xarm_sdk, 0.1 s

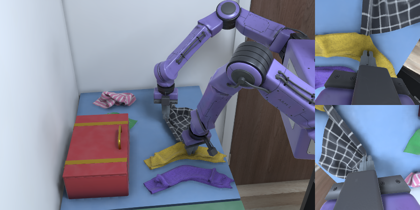R 544 -189 44, 0 1 -100, 100 5 0, 3. L 435 -12 19, 17 -31 -94, -89 -46 0, 4. Base. Camera 435 950 890, 10 -82 -57, -99 -11 -2
right.set_servo_cartesian([544.0, -189.0, 43.9, 179.8, -0.6, 92.6])
right.set_gripper_position(26)
left.set_servo_cartesian([434.6, -12.5, 19.2, -179.8, -20.6, -62.4])
left.set_gripper_position(39)
base.move(0.0, 0.0, 0.0)

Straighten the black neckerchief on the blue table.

right.set_servo_cartesian([546.6, -190.2, 42.5, 179.8, -0.4, 92.5])
right.set_gripper_position(49)
left.set_servo_cartesian([434.8, -12.6, 10.0, -180.0, -20.0, -62.3])
left.set_gripper_position(65)
base.move(0.1, 0.0, 0.0)
